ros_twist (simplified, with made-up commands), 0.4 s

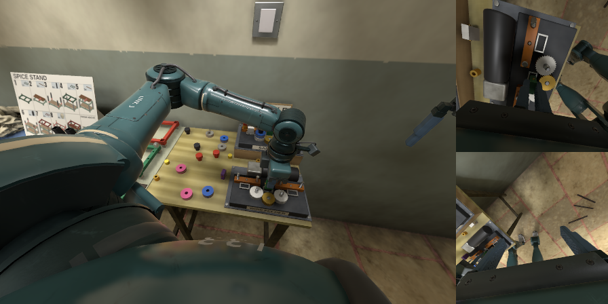R 546 -194 263, 0 0 -100, 0 -100 0, 110. L 399 100 81, 0 0 -100, -90 -44 0, 12. Base. Camera 96 48 478, 59 42 -69, 58 -81 0

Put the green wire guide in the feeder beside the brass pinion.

right_twist: {linear: {x: 0.000, y: 0.000, z: 0.000}, angular: {x: 0.00, y: 0.00, z: 0.00}}
right_gripper: {position: 0.110}
left_twist: {linear: {x: 0.001, y: 0.001, z: -0.015}, angular: {x: -0.02, y: -0.01, z: -0.02}}
left_gripper: {position: 0.008}
cmd_vel: {linear: {x: 0.000, y: 0.000}, angular: {z: 0.000}}
